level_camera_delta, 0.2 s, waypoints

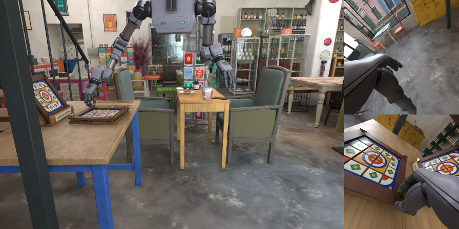R -538 327 1434, 1 100 0, -34 1 -94, 20, tips 14 27 124, 22 62 126, 5 62 126, -12 43 56, -28 40 51. L 293 179 1291, 0 100 0, -36 0 93, 96, tips 15 12 123, 26 -105 124, 5 -106 125, -16 -106 122, -40 -102 103. Base. Camera 1162, 0 27 96, 100 1 0

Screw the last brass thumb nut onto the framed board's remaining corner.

R500500500500540501485t502514497i499492498m500492497r500499500l500499501 L500500500i500500500m500500500
